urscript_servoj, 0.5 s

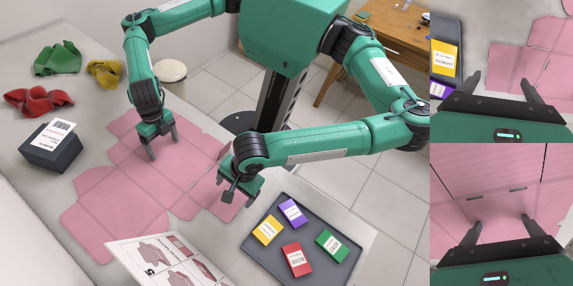R joints 80 23 -79 80 -92 83 -35, 672 -49 17, 0 25 -97, -100 1 0, 92. L joints 100 39 -104 84 -79 80 -136, 670 230 50, 0 -7 -100, 1 -100 7, 92. Torso joints 530. Base. Camera 1008 375 737, -51 -34 -79, -63 78 6
servoj([1.3970, 0.4098, -1.3752, 1.3890, -1.6112, 1.4538, -0.6029]) # right
rq_move(42) # right
servoj([1.7452, 0.6757, -1.8176, 1.4711, -1.3708, 1.4035, -2.3722]) # left
rq_move(42) # left
set_torso([0.530])
set_base([0.000, 0.000, 0.0000])

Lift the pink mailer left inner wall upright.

servoj([1.3859, 0.4080, -1.3816, 1.3883, -1.6232, 1.4375, -0.5969]) # right
servoj([1.7101, 0.6649, -1.8587, 1.4626, -1.3872, 1.3373, -2.3752]) # left
set_torso([0.527])
set_base([0.000, 0.000, -0.0006])
